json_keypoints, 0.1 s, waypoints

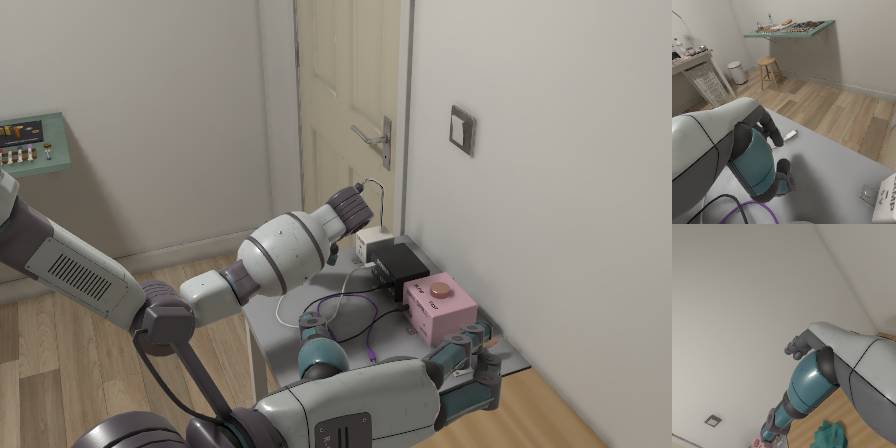R 629 -306 611, 30 92 -26, 95 -31 2, 119, tips 21 -14 152, 30 130 154, 6 130 155. L 613 624 60, 14 30 -94, 95 -31 5, 12, tips 24 -35 133, 26 -81 135, 8 -54 93. Base. Camera 540 -753 994, 8 85 -51, 99 -10 -1
{"right": {"points": [592.8, -416.4, 642.8, 562.8, -285.1, 609.7, 695.1, -327.8, 612.6], "thumb": [21.3, -13.6, 151.9], "index": [29.9, 129.6, 153.6], "middle": [5.8, 130.2, 154.5]}, "left": {"points": [595.8, 587.3, 172.9, 628.3, 618.8, 60.6, 597.8, 628.7, 59.2], "thumb": [24.1, -35.3, 132.9], "index": [25.9, -81.4, 135.2], "middle": [8.2, -54.1, 92.5]}, "base": [0.0, 0.0, 0.000]}

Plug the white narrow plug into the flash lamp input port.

{"right": {"points": [592.5, -417.0, 643.4, 562.8, -285.6, 610.4, 695.0, -328.5, 613.3], "thumb": [21.2, -13.5, 151.9]}, "left": {"points": [548.7, 601.4, 150.0, 564.8, 637.1, 35.5, 533.0, 633.4, 34.3], "thumb": [23.5, -36.0, 132.9], "index": [25.2, -81.6, 134.9], "middle": [8.3, -54.1, 92.8]}}
